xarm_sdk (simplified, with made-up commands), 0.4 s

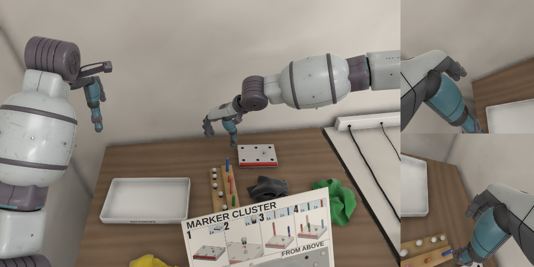R 776 26 212, 0 -1 -100, 77 64 -1, 78, tips 22 8 153, 30 105 155, 6 108 154. L 742 398 453, 0 0 -100, -100 0 0, 119, tips 21 14 152, 30 -130 154, 6 -130 154. Base. Camera 28 240 931, 73 -14 -66, -24 -97 -6
right.set_servo_cartesian([776.4, 26.0, 212.4, -179.5, 0.2, 129.7])
right.set_gripper_position(560)
right.move_thumb(21.7, 7.7, 153.4)
right.move_index(29.6, 105.5, 154.6)
right.move_middle(6.0, 107.6, 154.4)
left.set_servo_cartesian([742.3, 398.0, 452.7, 180.0, -0.1, -90.0])
left.set_gripper_position(850)
left.move_thumb(21.3, 13.5, 151.9)
left.move_index(29.9, -129.6, 153.6)
left.move_middle(5.8, -130.1, 154.5)
base.move(0.0, 0.0, 0.0)

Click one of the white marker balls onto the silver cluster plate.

right.set_servo_cartesian([779.7, 34.2, 191.1, -179.6, 0.3, 129.7])
right.set_gripper_position(462)
right.move_thumb(21.7, 14.7, 153.4)
right.move_index(29.6, 97.3, 154.6)
right.move_middle(6.1, 99.4, 154.4)
left.set_servo_cartesian([742.4, 398.0, 452.6, 180.0, -0.1, -90.0])
